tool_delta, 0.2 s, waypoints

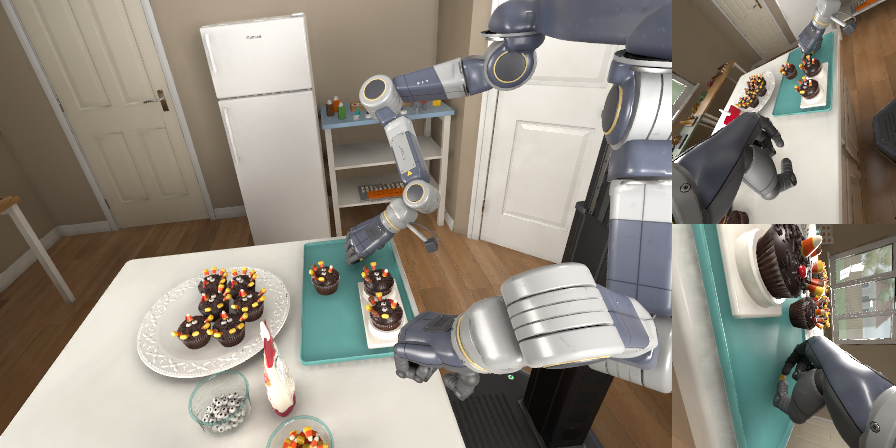R 3 570 762, -32 82 47, -83 0 -56, 2, tips 17 33 107, 19 57 108, 6 43 74, -10 40 66, -21 39 59. L 90 428 302, -1 100 0, 62 0 -78, 9, tips 18 -30 106, 18 -65 108, 7 -43 74, -10 -40 66, -22 -39 59. Base. Camera 575, -5 52 86, 100 10 0

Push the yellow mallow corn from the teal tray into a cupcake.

R500500500500500500499t500503498i500497498m500500497r500500497l500500498 L500500500500500500501t500500500i500500500m500500500r500500500l501500500 B500500500
